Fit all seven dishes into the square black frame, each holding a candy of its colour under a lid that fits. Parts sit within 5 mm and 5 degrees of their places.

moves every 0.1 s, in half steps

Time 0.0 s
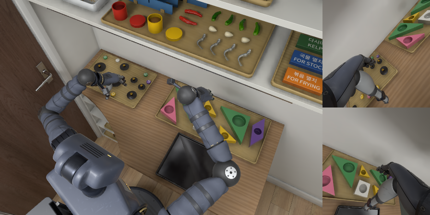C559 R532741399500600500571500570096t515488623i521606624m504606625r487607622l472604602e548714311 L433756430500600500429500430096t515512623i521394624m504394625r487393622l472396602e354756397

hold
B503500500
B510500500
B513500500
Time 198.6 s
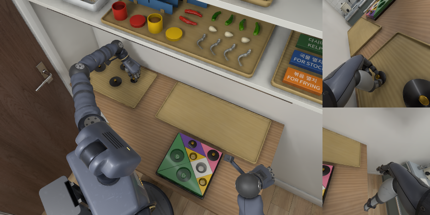C559 R578741312500600500584500554096t515488623i521606624m504606625r487607622l472604602e557721223 L447798481500600500420500561005t515468625i515439626m507456574r490460566l478461560e395725434

Lt500495500i501506500
Lt500498499i500503499
Lt501494497i501507497m500500499r500500499l501499499
Lt501489496i502511495m500500497r500500497l501500497
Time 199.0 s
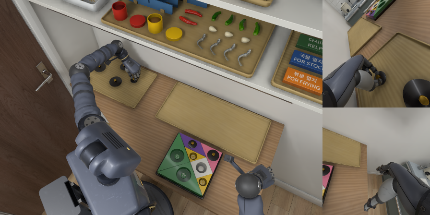C559 R578741312500600500584500554096t515488623i521606624m504606625r487607622l472604602e557721223 L447798481500600500420500561003t515467624i516441626m507456574r490460566l479461560e395725434

Lt501488496i502511496l501500497
Lm500500497r500500497l501500497
Lm500500497r500500497l501500497
Lm500500497r500500497
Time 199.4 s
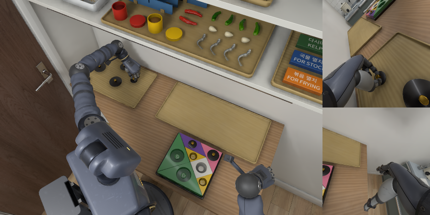C559 R578741312500600500584500554096t515488623i521606624m504606625r487607622l472604602e557721223 L447798481500600500420500560002t515466624i516442625m507456570r490460562l479461556e395725434

Lm500500497r500500497l500500498
Lm500500497r500500497l500500498
L500486500
L500462500m500500497r500499498l500499498
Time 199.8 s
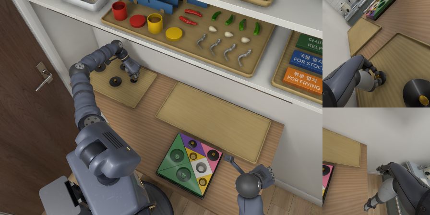C559 R578741312500600500584500554096t515488623i521606624m504606625r487607622l472604602e557721223 L447797481500600500420500561002t515466624i516442625m507456567r491460559l479461553e395725434

L509444489
L520438469t502489497m500500497
L537446441m500499498r499499499l500499499
L556462414
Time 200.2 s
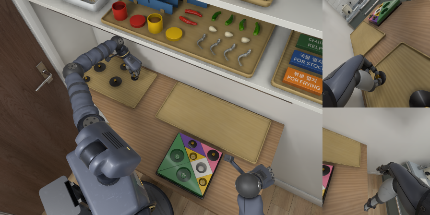C559 R578741312500600500584500554096t515488623i521606624m504606625r487607622l472604602e557721223 L451785474500600500420500560002t515466624i516442625m507456564r490459557l479460552e388721431

L566476399500498500500
L570482394r500499499l500499499
L570484391
L570486391
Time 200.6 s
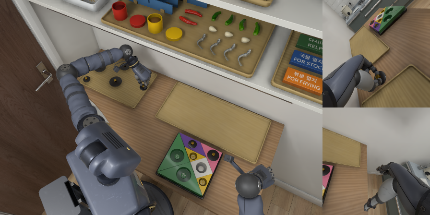C559 R578741312500600500584500554096t515488623i521606624m504606625r487607622l472604602e557721223 L466780452499600501420499560002t515466624i516441625m507455563r490458556l478458551e383720429

L568488393
L571490393
L571492393
Re501500499 L571494393e544500521
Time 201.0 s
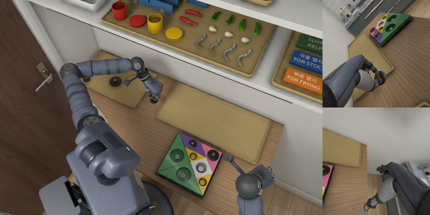C559 R578741312500600500584500554096t515488623i521606624m504606625r487607622l472604602e557721223 L482778428499600501420499560002t515466624i516441625m507455563r490458556l478458551e388721431

L568498393e556498526
L568498393e568498526
Re499496499 L568500393e580504524
L570502394
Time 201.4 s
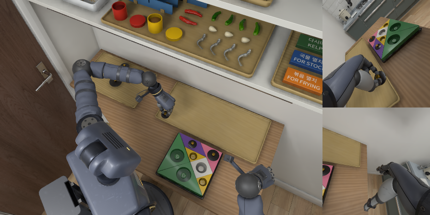C559 R578741312500600500584500554096t515488623i521606624m504606625r487607622l472604602e557721223 L497778405499600501420499560002t515466624i516441625m507455563r490458556l478458551e403721437

L570506394
L570508391
L570510391e623504502
L570512394
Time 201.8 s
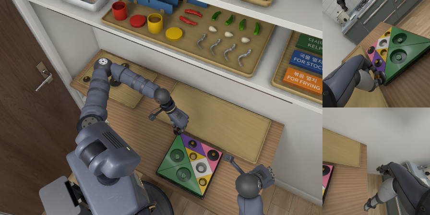C559 R578741312500600500584500554096t515488623i521606624m504606625r487607622l472604602e557720223 L512780381499600500420499560002t515466624i516441625m507455563r490458556l478458551e428722439

L567512397
L561514403
L551512418
L540510441
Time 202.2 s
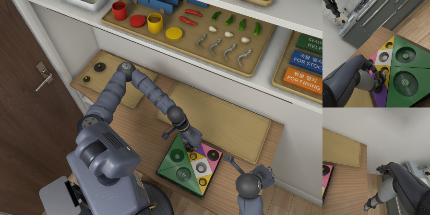C559 R578741312500600500584500554096t515488623i521606624m504606625r487607622l472604602e557720223 L526782361499600500420499560002t515466624i516441625m507455563r490458556l478458551e453726433

L524506465e540504483
L509502486e514498494
Le504494499
hold
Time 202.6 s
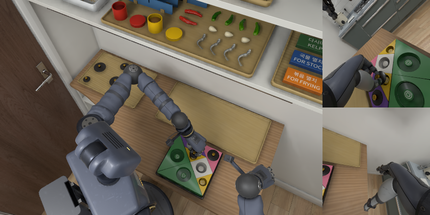C559 R578741312500600500584500554096t515488623i521606624m504606625r487607622l472604602e557721222 L529783356500600500420500560002t515466624i516441625m507455563r490458556l478458551e458726431

hold
hold
L499518501
L497536500
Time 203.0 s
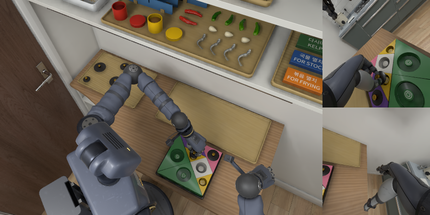C559 R578741312500600500584500554096t515488623i521606624m504606625r487607622l472604602e557721223 L529785356500600500420500560002t515466624i516441625m507455563r490458556l478458551e458726431

L497538500500502500500
L500530500
L500516500
hold
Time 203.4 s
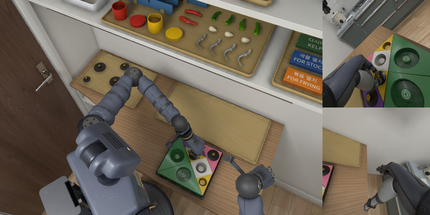C559 R578741312500600500584500554096t515488623i521606624m504606625r487607622l472604602e557721223 L529791356500600500420500561002t515466624i516441625m507455563r490458556l478458551e458730431

hold
Lt501492498i501508498r500499500
Lt500497499i500503499
Lt500501500i500499500r500501500
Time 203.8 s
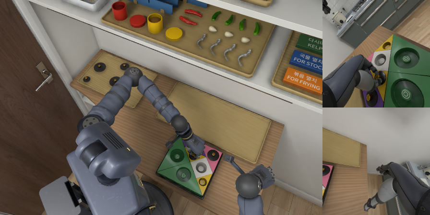C559 R578741312500600500584500554096t515488623i521606624m504606625r487607622l472604602e557721223 L529791356500600500420500561003t515466624i516441626m507455563r490457556l478458551e458730431

Lt500502500i500498500r500501500
Lt500503500i500497500
Lt500504500i500496500
Lt500506500i499494500m500502503r500501502l501502502
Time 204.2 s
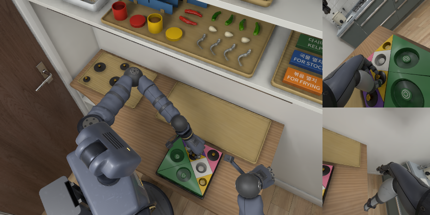C559 R578741312500600500584500554096t515488623i521606624m504606625r487607622l472604602e557721223 L529791356500600500420500561009t515470624i516437626m507455563r490459556l478458551e458730431

Li499495500m500502505r500501506l501502505
Lm499501507r500501505l500501504
Ll499499504
Lr500500502l500501504
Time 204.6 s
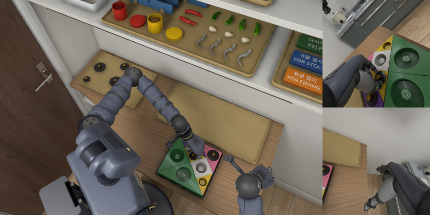C559 R578741312500600500584500554096t515488623i521606624m504606625r487607622l472604602e557721223 L529791356500600500420500561014t515474624i515432626m506457570r490460561l478460556e458730431

Lm500500502r500500502l501501504
Lm500500502r500500502
Lm500500502r500500502
L497496500m500500502r500500502l500500501
L493476507m500500502r500500502
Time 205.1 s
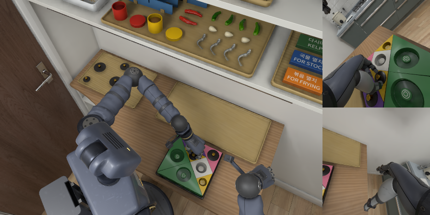C559 R578741312500600500584500554096t515488623i521606624m504606625r487607622l472604602e557721223 L529791356500600500420500561014t515474624i515432626m506457572r490460564l479461559e458730431

L483456520m500499502
L454462551500502500500
L427480580500504500500
L415488596e363482535
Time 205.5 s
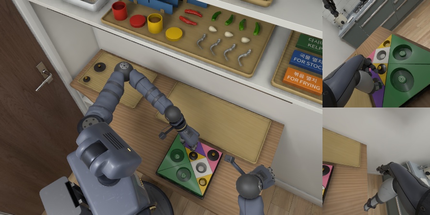C559 R578741312500600500584500554096t515488623i521606624m504606625r487607622l472604602e557721223 L520784366500600500421500562015t515474624i515432626m506456574r490460566l479461560e444725436

L410490600500504500500e356478522
L412494599
L413496597499504501500
L413496600499506501500
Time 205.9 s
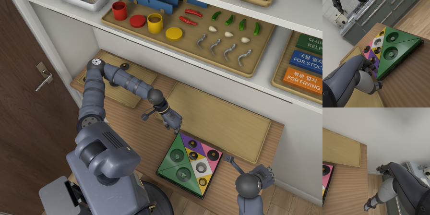C559 R578741312500600500584500554096t515488623i521606624m504606625r487607622l472604602e557720222 L500782388501600500423501563015t515474624i515432626m506456574r490460566l479461560e412722438

L412498601501506501500
L410500600501504501500
L410502600500504503500
L413504600500504503500
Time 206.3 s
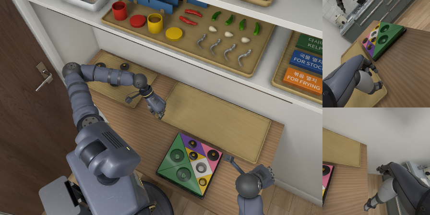C559 R578741312500600500584500554096t515488623i521606624m504606625r487607622l472604602e557720222 L481782410501600500425500566015t515474624i515432626m506456574r490460566l479461560e387721431

L413506600500504500500
L413508600500506500500
L413508600e462498476
L413510600501504501500e470502481
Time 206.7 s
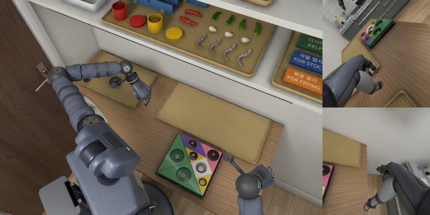C559 R578741312500600500584500554096t515488623i521606624m504606625r487607622l472604602e557721222 L462783431501600500427501568015t515474624i515432626m506456574r490460566l479461560e374719423

L413512600501506501500e480502489
L413512600e492500497
L413514600501504501500e501500504
L415518599501504501500e514502511
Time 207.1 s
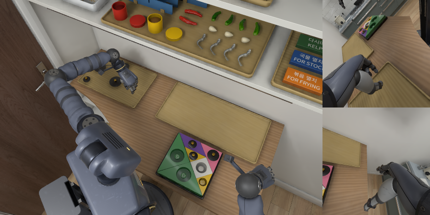C559 R578741312500600500584500554096t515488623i521606624m504606625r487607622l472604602e557721223 L442786453501600500429501570015t515474624i515432626m506456574r490460566l479461560e372719422

L416520597501506501500e525504520
L417520593
L426518584501504501500
L443516568
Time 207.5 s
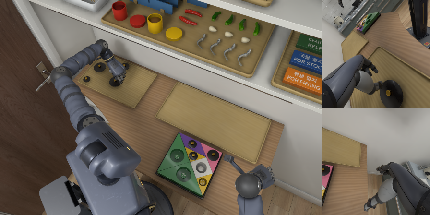C559 R578741312500600500584500554096t515488623i521606624m504606625r487607622l472604602e557721222 L424789473501600500431501572015t515474624i515432626m506456574r490460566l479461560e379720426

L462512546
L481506524500502503500
L496502507
hold
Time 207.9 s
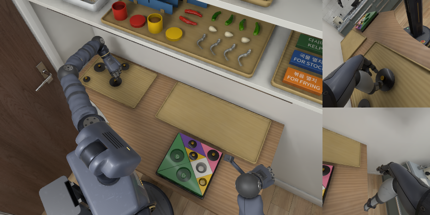C559 R578741312500600500584500554096t515488623i521606624m504606625r487607622l472604602e557721222 L419791480501600500432501573015t515474624i515432626m506456574r490460566l479461560e384721429

hold
hold
hold
L499514499501500501500
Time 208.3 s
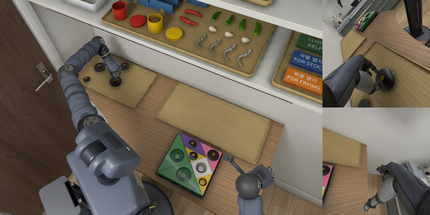C559 R578741312500600500584500554096t515488623i521606624m504606625r487607622l472604602e557721223 L419791480500600500432500573015t515474624i515432626m506456574r490460566l479461560e384721429

L497528497
L499532499
L500526500
L500516500
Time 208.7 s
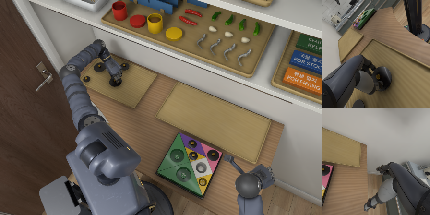C559 R578741312500600500584500554096t515488623i521606624m504606625r487607622l472604602e557721223 L419798479500600500432500573015t515474624i515432626m506456574r490460566l479461560e385722430

hold
hold
Lt500496500i500505500
Li500506500
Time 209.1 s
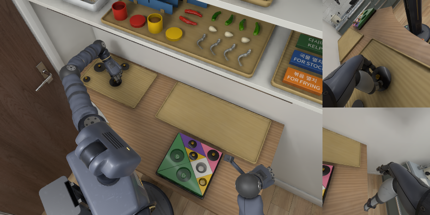C559 R578741312500600500584500554096t515488623i521606624m504606625r487607622l472604602e557721223 L419798479500600500432500573012t515472624i515434626m506456574r490460566l479461560e385723430

Lt500496500i500506500
Lt500496500i501507499
Li501507499
Lt500497500i501506500
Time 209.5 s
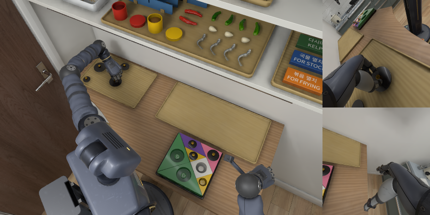C559 R578741312500600500584500554096t515488623i521606624m504606625r487607622l472604602e557721223 L419798479500600500432500573005t515468624i516441625m506456574r490460566l479461560e385723430

Lt500501500i500499500
Lt500496499i500503499m500500499l500500499
Lt501492498i501507497m500500497r500500497l500500497
Lt501489497i502511496l501500497
Lm500500497r500500497
